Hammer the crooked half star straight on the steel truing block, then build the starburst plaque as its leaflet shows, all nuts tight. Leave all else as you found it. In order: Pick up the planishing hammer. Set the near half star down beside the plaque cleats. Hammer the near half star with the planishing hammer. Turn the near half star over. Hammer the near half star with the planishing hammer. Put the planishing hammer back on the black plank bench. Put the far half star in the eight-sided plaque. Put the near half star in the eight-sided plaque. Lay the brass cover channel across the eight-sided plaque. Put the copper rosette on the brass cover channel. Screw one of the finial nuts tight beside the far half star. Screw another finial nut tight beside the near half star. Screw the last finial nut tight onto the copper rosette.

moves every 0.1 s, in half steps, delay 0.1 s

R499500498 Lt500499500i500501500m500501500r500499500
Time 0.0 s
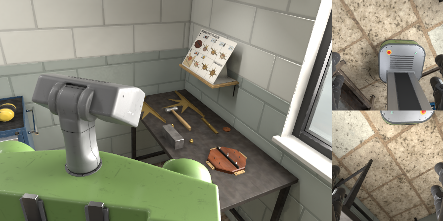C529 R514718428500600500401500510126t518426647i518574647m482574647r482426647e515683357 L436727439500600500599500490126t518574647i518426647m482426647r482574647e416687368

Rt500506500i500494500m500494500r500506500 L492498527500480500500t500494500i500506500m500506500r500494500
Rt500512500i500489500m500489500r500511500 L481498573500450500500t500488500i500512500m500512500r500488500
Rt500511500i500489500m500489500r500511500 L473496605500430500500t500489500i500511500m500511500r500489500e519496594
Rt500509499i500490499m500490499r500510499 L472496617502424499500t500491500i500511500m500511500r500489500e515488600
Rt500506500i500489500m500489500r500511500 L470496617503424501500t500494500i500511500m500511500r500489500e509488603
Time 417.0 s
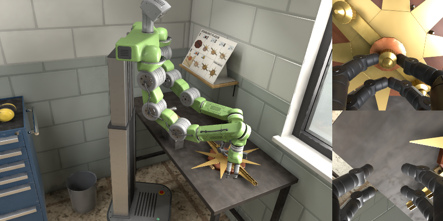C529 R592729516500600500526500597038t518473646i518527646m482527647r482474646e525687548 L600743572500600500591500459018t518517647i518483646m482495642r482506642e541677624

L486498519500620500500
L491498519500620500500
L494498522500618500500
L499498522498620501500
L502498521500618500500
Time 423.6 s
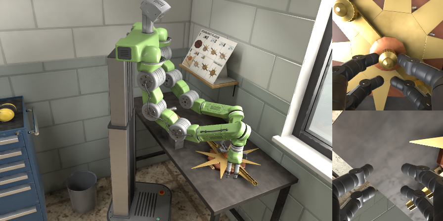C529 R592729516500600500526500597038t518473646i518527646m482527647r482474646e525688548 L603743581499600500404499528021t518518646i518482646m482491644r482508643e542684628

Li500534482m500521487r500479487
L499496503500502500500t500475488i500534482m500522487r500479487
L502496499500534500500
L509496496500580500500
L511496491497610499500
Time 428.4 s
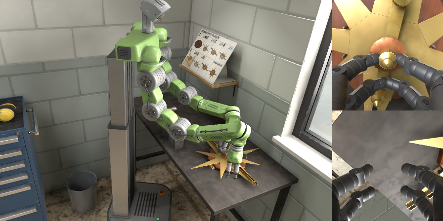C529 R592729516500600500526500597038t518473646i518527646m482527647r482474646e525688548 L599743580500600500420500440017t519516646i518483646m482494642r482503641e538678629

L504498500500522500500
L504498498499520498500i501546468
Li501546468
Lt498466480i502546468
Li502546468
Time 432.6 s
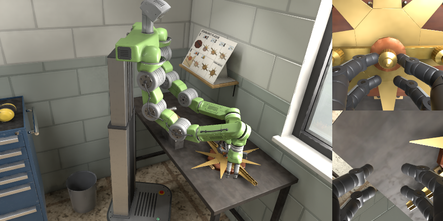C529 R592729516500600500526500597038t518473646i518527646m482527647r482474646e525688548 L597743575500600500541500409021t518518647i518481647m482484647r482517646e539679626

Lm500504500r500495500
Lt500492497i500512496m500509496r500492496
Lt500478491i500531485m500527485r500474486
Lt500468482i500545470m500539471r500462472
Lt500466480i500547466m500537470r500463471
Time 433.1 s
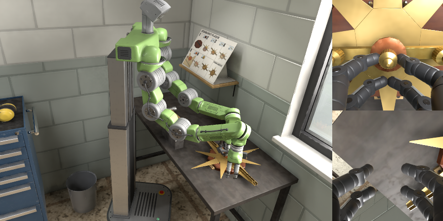C529 R592729516500600500526500597038t518473646i518527646m482527647r482474646e525688548 L597743575500600500541500409019t518518646i518483647m482495644r482506643e539679626

Lt500465479i500548466m500538470r500463471
Lm500537470
hold
L499496503499502498500
L498498505499512498500
L498496505500524500500
L499496507500530500500
L499498507500530500500
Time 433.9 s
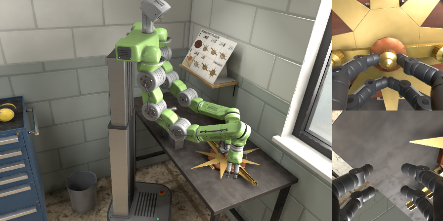C529 R592729516500600500526500597038t518473646i518527646m482527647r482474646e525688548 L597743575500600500536500407017t519517646i518484646m482496643r482505643e539679626

L501498508499532498500
L501496508499530498500
L502496506500520500500
hold
hold
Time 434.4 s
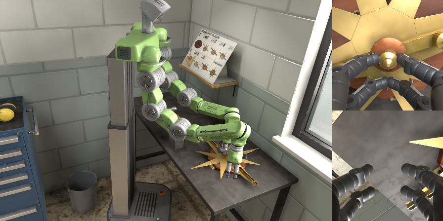C529 R592729516500600500526500597038t518473646i518527646m482527647r482474646e525688548 L597743576500600500511500401017t520517646i518483646m482496643r482505643e538679627

L502498504499508498500
L502498506499516498500
L502496506499520498500
L504496505499518498500
L503498503499512498500
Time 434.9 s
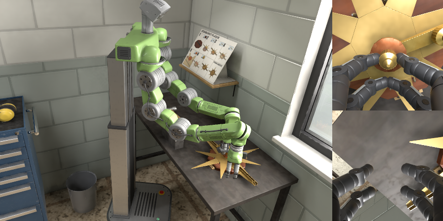C529 R592729516500600500526500597038t518473646i518527646m482527647r482474646e525688548 L597743577500600500503500400017t520517646i518483646m482496643r482505643e538679627

hold
hold
L503496503500510500500i501548466
L504496505500518500500i501548466
L504498505499522498500i501548465
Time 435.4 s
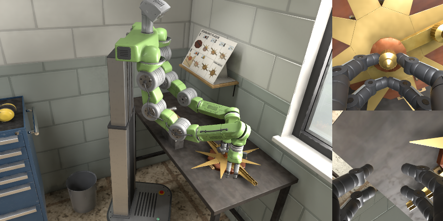C529 R592729516500600500526500597038t518473646i518527646m482527647r482474646e525688548 L597743577500600500498500400017t520517646i518483646m482496643r482505643e538679627

L504498505499522498500i502548465
Li502545467
Li502543469
L488498503i502543469
Li502543469
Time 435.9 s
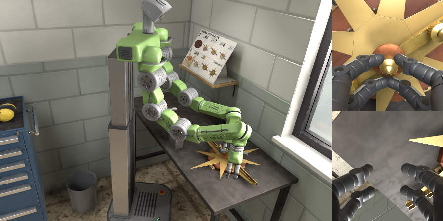C529 R592729516500600500526500597038t518473646i518527646m482527647r482474646e525688548 L599743577500600500484500401011t519515645i518488645m482496643r482505643e539679627

L497496503500500500500i502543469
Li502543469
Li502542469
L482504503t499478486i500532475m500539469r500462470
hold
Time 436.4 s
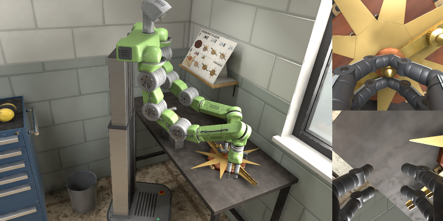C529 R592729516500600500526500597038t518473646i518527646m482527647r482474646e525688548 L601742577502600500483500401000t519504641i518498641m482496643r482505643e540678627

L481504502t499479487i500531477m500537471r500463472
L477506503t499490494i500517489m500522485r500477486
L475506502t499509502i500493502m500496500r500504500
Lt499519504i500477505m500479503r500520503
Lt500521504i500473506m500479503r500521503
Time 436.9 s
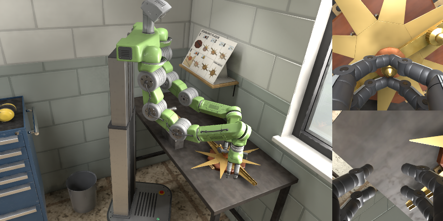C529 R592729516500600500526500597038t518473646i518527646m482527647r482474646e525688548 L601742577503600500483500401000t519506642i518498641m482495643r482505643e539678627

Lt500516503i500474506r500515503
Lt500504501i500487502m500494501
L501500502i500499500
Lt500497500i500505499
Li500506499
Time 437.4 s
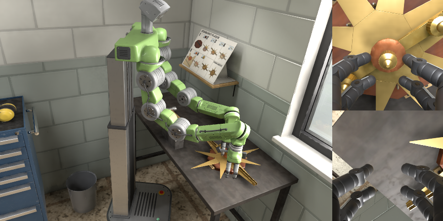C529 R591729516500600500526500597038t518473646i518527646m482527647r482474646e525688548 L598743577501600500483500401042t518527647i518469647m482475646r482525647e538679627

Lr500499500
Lt500499500m500501500
Lt500499500i500502500
L494498502i500501500
L493498503
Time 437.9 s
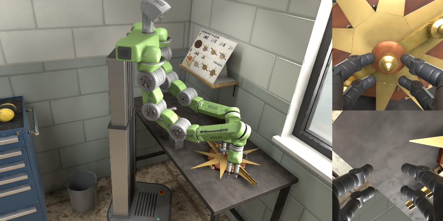C529 R592729516500600500526500597038t518473646i518527646m482527647r482474646e525688548 L598743577501600500483500401034t518525647i518475647m482475646r482525647e538679627

L491500504
L491500504
hold
hold
hold
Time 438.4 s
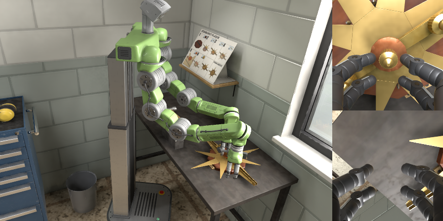C529 R592729516500600500526500597038t518473646i518527646m482527647r482474646e525688548 L597743577501600500483500401033t518524647i518476646m482476646r482524647e537680628

Lt500496500i500504500m500504500r500496500
Lt500495500i500505500m500505500r500495500
Lt500495500i500505500m500505500r500495500
Lt500495500i500505500m500505500r500495500
Lt500501500i500505500m500505500r500495500
Lt500501500i500500499m500505500r500495500
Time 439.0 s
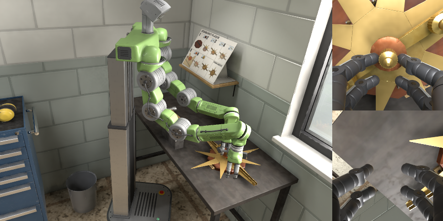C529 R592729516500600500526500597038t518473646i518527646m482527647r482474646e525688548 L597743577501600500483500401024t518520647i518480647m482481646r482519647e537680628

L497498503i500500499m500505500r500495500
Lm500505500r500495500
Lt500497499i500503499m500503499r500497499
Lt500482493i500523491m500521489r500479489
Lt500470485i500539478m500536476r500464476
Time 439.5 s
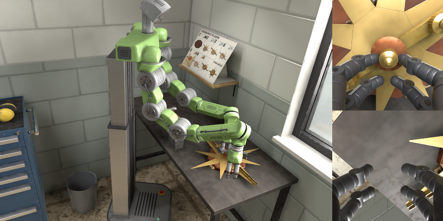C529 R592729516500600500526500597038t518473646i518527646m482527647r482474646e525688548 L597743578501600500483500401024t518521647i518481646m482488646r482512646e537680628

Lt500469483i500541474m500533476r500466476
Lt500468483i500542473m500533476r500467476
Lt500466480i500545469m500536472r500464472
hold
Lt501468481
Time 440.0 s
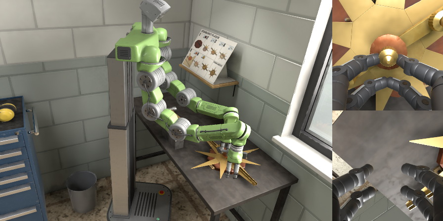C529 R592729516500600500526500597038t518473646i518527646m482527647r482474646e525688548 L596743578500600500483500401016t518516645i518484645m482495642r482505643e537680628

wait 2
L507496501500504500500
L508496503499512498500
L509496505499518498500
L507496506499522498500
L509496505499522498500
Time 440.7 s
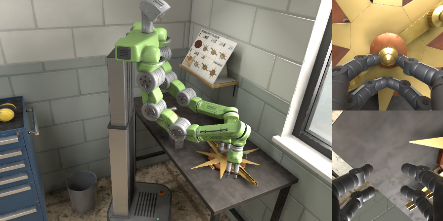C529 R592729516500600500526500597038t518473646i518527646m482527647r482474646e525688548 L596743578500600500477500403015t518516645i518485645m482495642r482505643e537680628

L511496504499522498500
L510496502499518498500
L509496501499512498500
hold
hold
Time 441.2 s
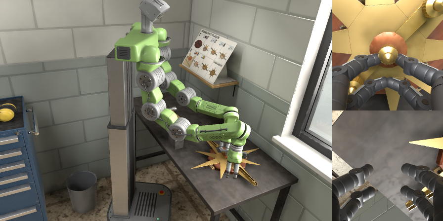C529 R591729516500600500526500597038t518473646i518527646m482527647r482474646e525688548 L596743579499600500462500407014t519516645i518485645m482495642r482505643e537680628

L501500502500500500500
hold
hold
hold
L499498503500500500500
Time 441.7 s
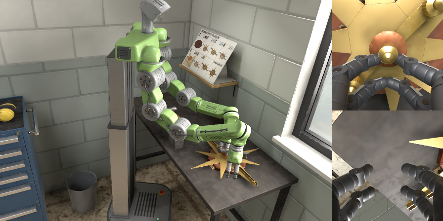C529 R592729516500600500526500597038t518473646i518527646m482527647r482474646e525688548 L595743579499600500463500407014t519515645i518486645m482495642r482505643e537680629

hold
Lm500535472r500465472
Lt501479487i500528479m500536471r500463471
Lt501480487r500464471
Lt500482488i500526481m500534473r500466473
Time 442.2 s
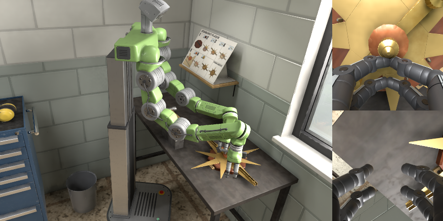C529 R591729516500600500526500597038t518473646i518527646m482527647r482474646e525688548 L593744580498600500463499407000t518505641i518499639m482495642r482504642e536680629

Lt500494495i500511493m500518487r500482487
Lt500515503i500485505m500489501r500511501
Lt501528506i500469507m500472504r500528504
Lt501530506i500464508m500472505r500528505
Lt501517503i500468505m500481503r500519503
Lt500503501i500490501m500494501r500506501
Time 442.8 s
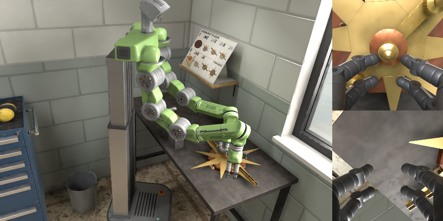C529 R592729516500600500526500597038t518473646i518527646m482527647r482474646e525688548 L595743579499600500463500407039t518529646i518475646m482474646r482526646e537680629

Lt500497500i500502500
Li500506500m500501500r500499500
Lt500498500i500505500m500502500
Lr500498500
Lt500499500i500502499
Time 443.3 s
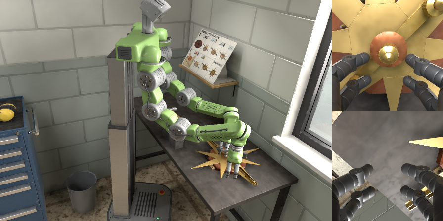C529 R592729516500600500526500597038t518473646i518527646m482527647r482474646e525688548 L595743579499600500463500407048t518531646i518468647m482468647r482532647e537680629

Lt500499500i500502499m500501500
Lt500499500
Lt500499500m500501500
Lt500499500i500501500m500501500r500499500
Lm500501500
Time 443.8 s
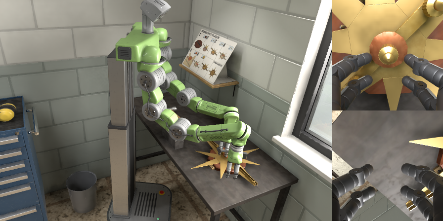C529 R592729516500600500526500597038t518473646i518527646m482527647r482474646e525688548 L596743579499600500463500407044t518530646i518470646m482470647r482530647e537680629

hold
R489496496
R465490480
R444484465 L498490501499502498500
R432482457e462488492 L504460500498504496500e500500500
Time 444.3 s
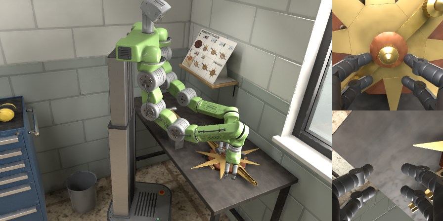C529 R588728513500600500526500597038t518473646i518527646m482527647r482474646e523688548 L596743579499600500463500407043t518529646i518471646m482471647r482529647e537680629

R431482456 L507434501
R431482456 L499428509
R434482457 L486438523
R434482457 L471450543
R434482457 L458460559
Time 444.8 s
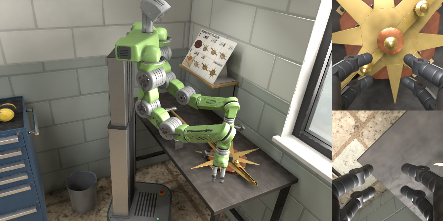C529 R570724501500600500526500597038t518473646i518527646m482527647r482474646e513685546 L595728581501600499461499408043t518529646i518471646m482471647r482529647e536678630

R432482457 L447468570
R432482457 L443472576
R432484457 L442474577
R440484462 L444476578
R466490477 L444476578
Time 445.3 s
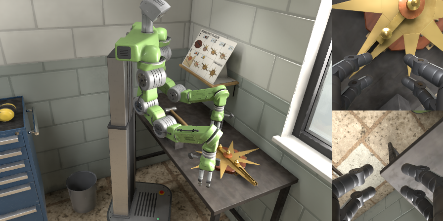C529 R553719489500600500526499597038t518473646i518527646m482527647r482474646e505682545 L582720600501600498461499408043t518529646i518471646m482471647r482529647e523681643

R489496494 L449478570
L470486541
L487496516
hold
Re494468507 Le498472501
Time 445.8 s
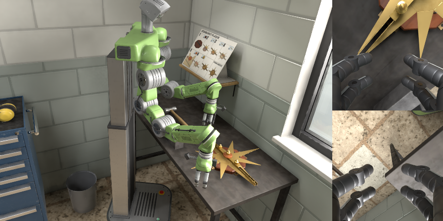C529 R550719488500600500526500597038t518473646i518527646m482527647r482473646e504681544 L573716611501600499461499408043t518529646i518471646m482471647r482529647e513680652

hold
hold
Le496474502
hold
hold
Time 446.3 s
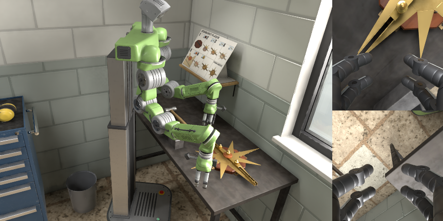C529 R550719487500600500526500597038t518473646i518527646m482527647r482473646e503677545 L573716611500600499461500408043t518529646i518471646m482471647r482529647e513679652

L501500502
R499498503 L501502502
hold
Le496474502
R499498503
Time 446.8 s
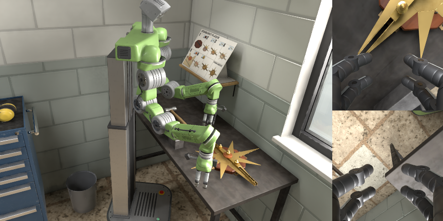C529 R550719487500600500526500597038t518473646i518527646m482527647r482473646e503677545 L574717611500600499461500408043t518529646i518471646m482471647r482529647e513680652

hold
hold
hold
hold
hold
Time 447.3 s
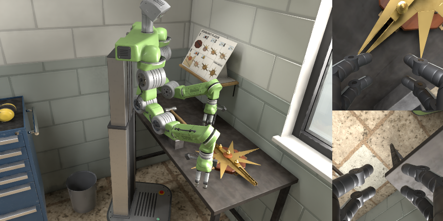C529 R550719487500600500526500597038t518473646i518527646m482527647r482473646e503677545 L574717611500600499461500408043t518529646i518471646m482471647r482529647e513680652

hold
hold
hold
hold
hold
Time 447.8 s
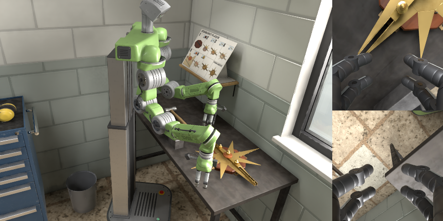C529 R550719487500600500526500597038t518473646i518527646m482527647r482473646e503677545 L574717611500600499461500408043t518529646i518471646m482471647r482529647e513680652

done
